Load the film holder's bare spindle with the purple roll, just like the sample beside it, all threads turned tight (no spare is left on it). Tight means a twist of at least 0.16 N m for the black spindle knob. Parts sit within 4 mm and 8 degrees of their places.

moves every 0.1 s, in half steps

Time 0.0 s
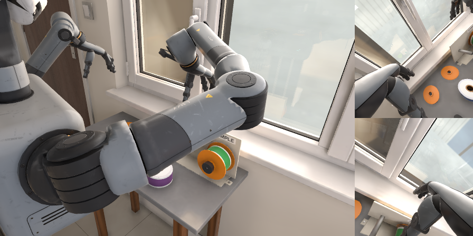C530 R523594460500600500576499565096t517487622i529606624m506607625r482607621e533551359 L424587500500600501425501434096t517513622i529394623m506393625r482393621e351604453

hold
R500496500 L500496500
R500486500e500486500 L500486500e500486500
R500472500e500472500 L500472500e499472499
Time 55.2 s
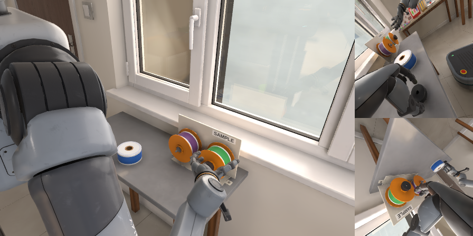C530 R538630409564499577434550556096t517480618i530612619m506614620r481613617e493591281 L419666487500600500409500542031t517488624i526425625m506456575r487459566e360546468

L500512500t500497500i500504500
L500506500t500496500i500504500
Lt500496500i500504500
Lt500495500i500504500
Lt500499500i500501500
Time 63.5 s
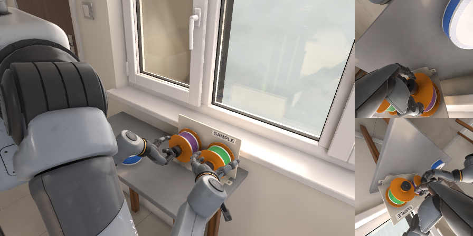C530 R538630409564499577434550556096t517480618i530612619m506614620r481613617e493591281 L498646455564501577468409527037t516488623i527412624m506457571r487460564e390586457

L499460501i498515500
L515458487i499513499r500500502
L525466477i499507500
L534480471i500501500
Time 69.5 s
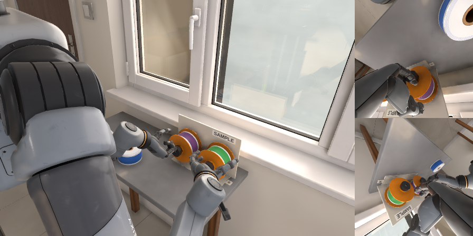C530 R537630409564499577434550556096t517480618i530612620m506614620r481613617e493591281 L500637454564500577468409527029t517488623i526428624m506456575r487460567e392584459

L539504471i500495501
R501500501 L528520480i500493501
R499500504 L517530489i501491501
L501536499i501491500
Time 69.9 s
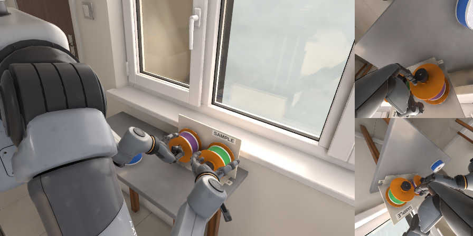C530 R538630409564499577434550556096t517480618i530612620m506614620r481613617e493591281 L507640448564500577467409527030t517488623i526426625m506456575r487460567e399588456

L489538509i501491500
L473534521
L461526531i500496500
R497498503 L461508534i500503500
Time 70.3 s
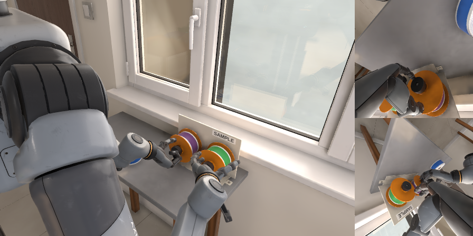C530 R538630409564499577434550556096t517480618i530612620m506614620r481613617e493591281 L503647451564500577467410528037t517488623i527412625m506456575r487460567e396588455

L466494529i499507500
L480490517i499509500
L494492506i499510500
L503510497i499511500
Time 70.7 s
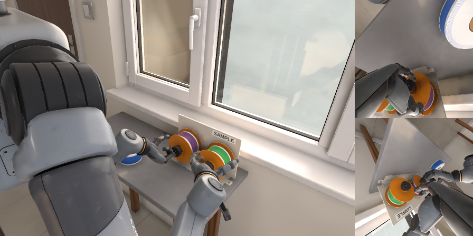C530 R538630409564499577434550556096t517480618i530612619m506614620r481613617e493591282 L498646456564500577468409527035t517488623i527416625m506456575r487460567e391585458

L510530490i499509500
L531526474
R501500499 L552506456e554522477
R503500497 L542478466i500498500
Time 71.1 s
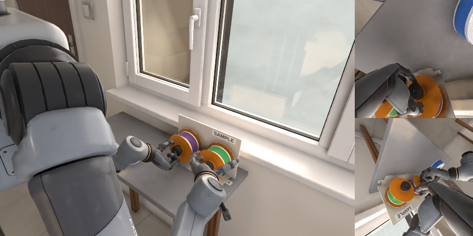C530 R537630409564499577434550556096t517480618i530612619m506614620r481613617e493591281 L504650451564500577467409527031t517488623i526423625m506456575r487460567e398590453

R501500499 L515456487i500498500
L489476509i500497500
L476504519i500499500
L469516526
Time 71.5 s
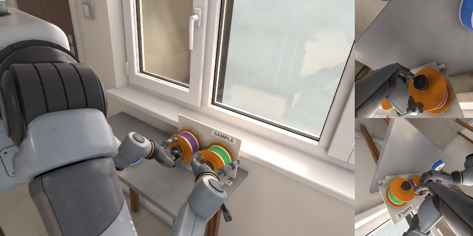C530 R538630409564499577434550556096t517480618i530612619m506614620r481613617e493591281 L506645449565500576467410528035t517488623i527415625m506456575r487460567e398588455

L461514534i499505500
R496498504 L458504537i499508500
L466492531i499513500
L485504516i498515500
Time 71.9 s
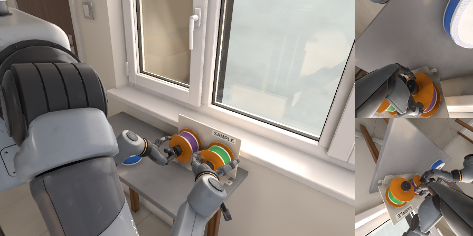C530 R538630410564499577434550556096t517480618i530612619m506614620r481613617e493591282 L499646456564500577467410528036t517488623i527414625m506456575r487460567e391586458

R500500497 L506528494i499513499
R504502493 L534526469
R504502496 L553506454i500499500
R501500499 L544476464i500495500
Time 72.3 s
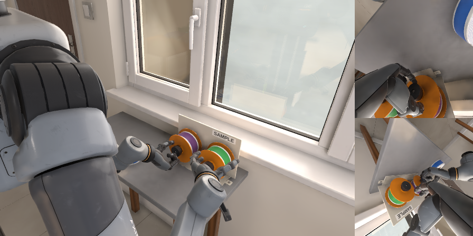C530 R538630409564499577434550556096t517480618i530612619m506614620r481613617e493591281 L504650451564500577467409527031t517488623i526424624m506456575r487460567e397590453

L515456487i500495500
L490474507
L480504517
R497500503 L482514516i499505500
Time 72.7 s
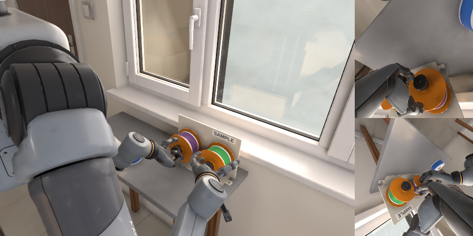C530 R538630408564499577434550556096t517480618i530612619m506614620r481613617e493591281 L506645449564500576467410528036t517488623i527415625m506456575r487460567e397589454

hold
L489504511i499508501
R497498503
L489504511i499510500e500494506
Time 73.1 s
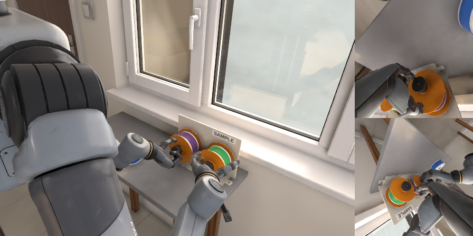C530 R538630409564499577434550556096t517480618i530612619m506614620r481613617e493591281 L505646450565500576467410529036t517488623i527415625m506456575r487460567e396589455

L480506520i499511500e493490510
L468506530i499512499
L461502537i499513499
L459494539i498517499
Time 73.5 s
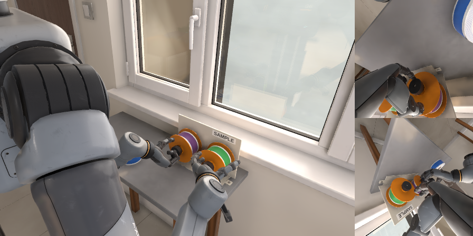C530 R538630409564499577434550556096t517480618i530612620m506614620r481613617e493591281 L501647453564501577467410529037t517488623i527412625m506456575r487460567e393587457

L478500520i498518499
L494518506i498517498
R504502496 L520528483
R506502494 L539524469i500494501
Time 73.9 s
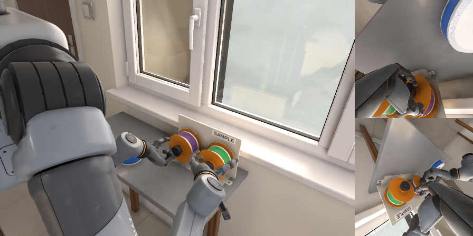C530 R537630409564499577434550556096t517480618i530612619m506614620r481613617e493591282 L499650455564500577467410527028t517488623i526431623m506456575r487460567e393587456

R503500497 L535512473i501490501
L524500481i501489501
L507500496i500495500
hold
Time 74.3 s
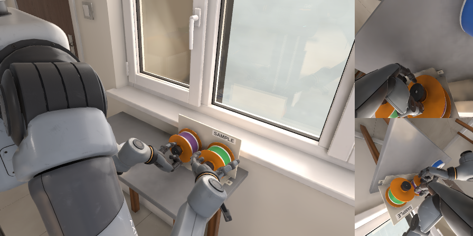C530 R538630409564499577434550556096t517480618i530612619m506614620r481613617e493591281 L505651451564500577467409527033t517488623i527420625m506456575r487460567e398590453

R499500501
L500500503
Lt500497500i500502500
Lt500494500i499505500
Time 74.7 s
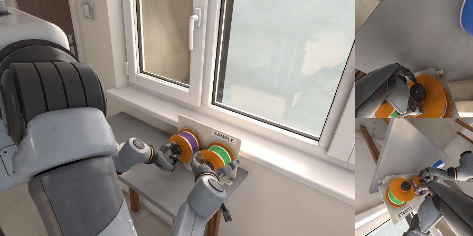C530 R538630409564499577434550556096t517480618i530612620m506614620r481613617e493591281 L505651451564500577467409527033t517487623i527420625m506456575r487460567e398590453

hold
Lt500496500i499505500
Lt500501500i499505500
hold
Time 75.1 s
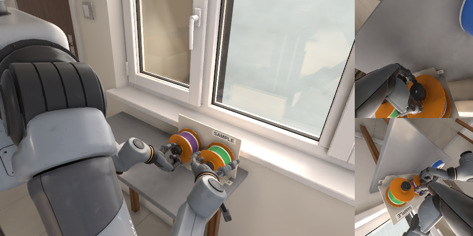C530 R538630409564499577434550556096t517480618i530612620m506614620r481613617e493591281 L505651451564500577467409527026t516484623i526426625m506456575r487460567e398590453

Li499504500
Li500504500
Li500500501
Lt501493500i500505499m500500499r500500499
Lt501488499i499511497m500500497r500500497
Lt501492499i500507498
Lm500500497r500500497
L499500499506500508500m500500497r500500497
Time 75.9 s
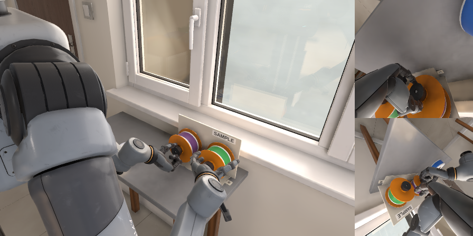C530 R538630409564499577434550556096t517480618i530612619m506614620r481613617e493591281 L505651451564500577467409527024t516483623i526430625m506456572r487460564e398590453

L497500500513500515500t501493499i499507498m500500497r500500497
L497500500517500520500t501491499i499509498m500500497r500500497
L499502499517500522500t500490499i499511498m500500497r500500497
L500500500516500521500t500489499i499512498m500500497
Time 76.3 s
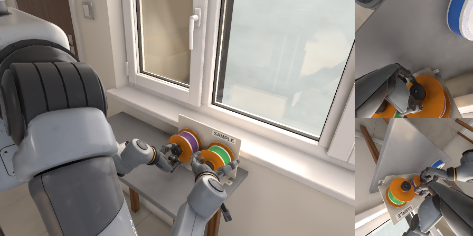C530 R538630409564499577434550556096t517480618i530612620m506614620r481613617e493591281 L505652451564500577478404518023t517482623i526430625m506456568r487460560e402591452

L500500500517500520500t500486498i499513497m500500497r500499497
L499500501519500521500t500485498i499515496m500500497
L499500501516500521500t499484497i499517495m500499498
L499500501513498515500r500499499
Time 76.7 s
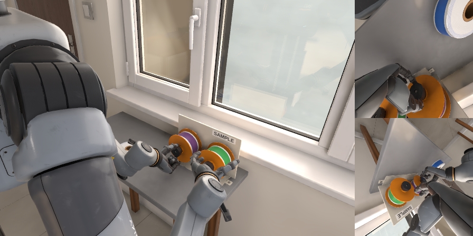C530 R538630409564499577434550556096t517480618i530612619m506614620r481613617e493591281 L505652451564500577495400505022t519482624i526430625m506456564r487459557e406591451

L500500500509498511500m500499499
L500500500497500497500t497484497r500499499
hold
hold
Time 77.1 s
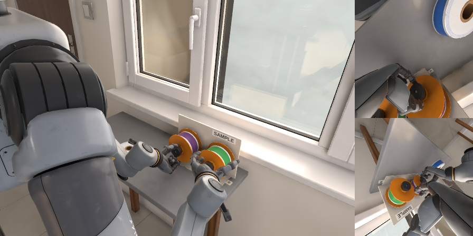C530 R538630409564499577434550556096t517480618i530612619m506614620r481613617e493591281 L505652451564500577495400504022t518482624i526431625m506455563r486457556e406591450

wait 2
L499500499t498490498i499510497
Lt500498500i500502500
L497500497t500501500i500499500
L496498496t500501500i500499500
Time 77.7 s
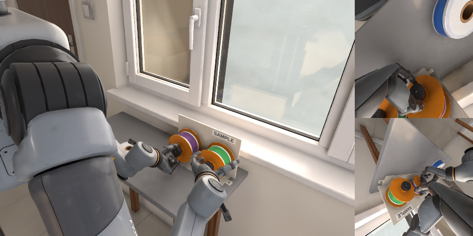C530 R538630409564499577434550556096t517480618i530612619m506614620r481613617e493591281 L504652451564500577496400504025t518484624i526429625m506455563r486457556e406591450

L494498492t500502500i500498500
L489498489t500502500i500498500
L479490485t500507500i501491500m500501503r500501503
L467478485500500500500t499510500i501485499m500501507r500501505
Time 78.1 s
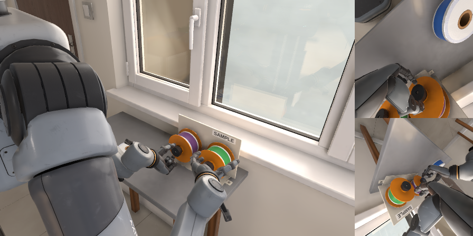C530 R538630409564499577434550556096t517480618i530612620m506614620r481613617e493591281 L501650448564501577496400504032t518488624i526422625m506456565r487458558e404591451

L455462486t499507500i501488500m500501508r500501505
L445448493t499503500i501495500m500501507r500501506
L446444500m500500505r500501505
L455446503r500501504
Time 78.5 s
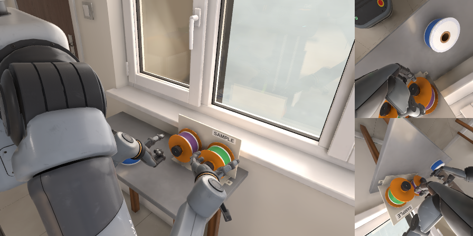C530 R538630409564499577434550556096t517480618i530612620m506614620r481613617e493591281 L489639447564501576496400504041t517493624i527414625m506457573r487459565e394588455

L468458505i500501500r500500503
L479474504m500500501
L492488503r500500501
L499496501
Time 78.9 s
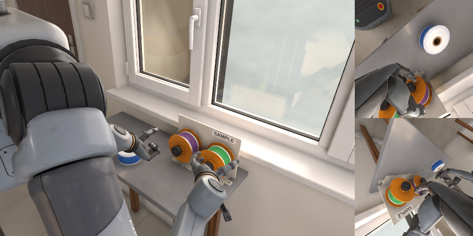C530 R538630409564499577434550556096t517480618i530612620m506614620r481613617e493591281 L486634448564501577496400504041t517493624i527415625m506457575r487460567e389585458

hold
hold
hold
hold
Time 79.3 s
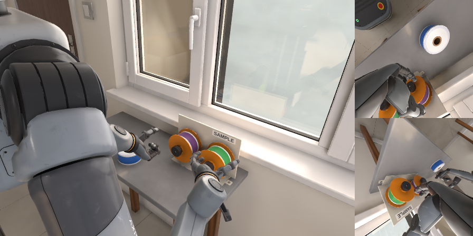C530 R538630409564499577434550556096t517480618i530612620m506614620r481613617e493591281 L486634448564500577496400504041t517493624i527415625m506457575r487460567e389585458

hold
hold
hold
hold
